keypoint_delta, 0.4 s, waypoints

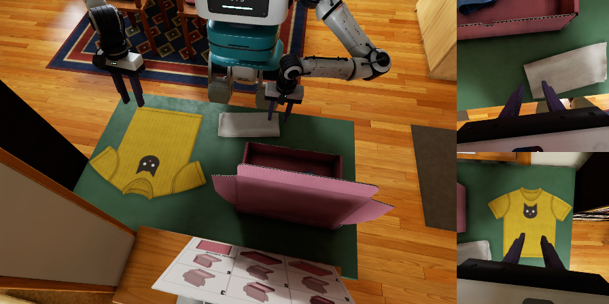R -343 655 564, -5 98 -18, -95 1 31, 43. L 153 852 625, -4 100 -1, -99 -4 16, 49. Base. Camera 903, -4 87 49, 100 5 0

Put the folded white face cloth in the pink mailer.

R475498493499499501504498488 L496500498501501496502500514
